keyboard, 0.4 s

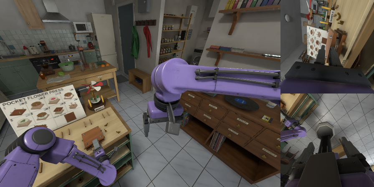R 73 310 214, 0 100 0, 99 0 14, 94. L -285 614 330, -60 8 79, 5 100 -7, 18. Camera 1537, 0 57 82, 100 0 0

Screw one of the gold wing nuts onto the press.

L> d10 r47 w4 k1 e6 l1
